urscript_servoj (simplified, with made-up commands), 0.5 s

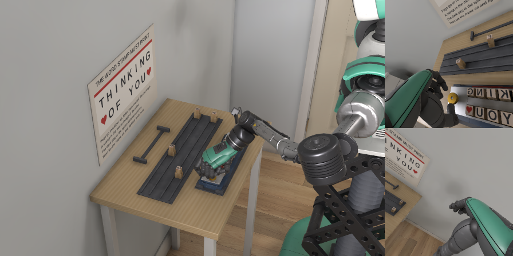R joints -2 138 41 109 118 -68 47, 441 -179 1278, 0 0 -100, 100 0 0, 96, tips 15 -12 123, 21 106 124, 4 106 125, -13 107 122, -28 104 102. L joints 98 81 -116 129 35 -73 98, 425 340 887, 2 2 -100, -82 -58 -3, 18, tips 17 -24 106, 17 -70 108, 6 -44 74, -9 -40 66, -21 -39 60. Torso joints 278. Base. Camera 45 1426 1939, 30 -74 -60, -92 -38 0
right: servoj([-0.0341, 2.4077, 0.7079, 1.9076, 2.0581, -1.1793, 0.8209])
right: rq_move(0)
right: set_thumb([0.015, -0.012, 0.123])
right: set_index([0.021, 0.106, 0.124])
right: set_middle([0.004, 0.106, 0.125])
right: set_ring([-0.013, 0.107, 0.122])
right: set_little([-0.028, 0.104, 0.102])
left: servoj([1.7040, 1.4198, -2.0195, 2.2504, 0.6065, -1.2790, 1.7055])
left: rq_move(208)
left: set_thumb([0.017, -0.024, 0.106])
left: set_index([0.017, -0.070, 0.108])
left: set_middle([0.006, -0.044, 0.074])
left: set_ring([-0.009, -0.040, 0.066])
left: set_little([-0.021, -0.039, 0.060])
set_torso([0.278])
set_base([0.000, 0.000, 0.0000])

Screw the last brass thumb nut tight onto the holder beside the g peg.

left: servoj([1.6756, 1.4042, -2.0306, 2.2331, 0.5764, -1.2601, 1.7327])
left: rq_move(207)
left: set_ring([-0.010, -0.040, 0.066])
left: set_little([-0.021, -0.039, 0.059])
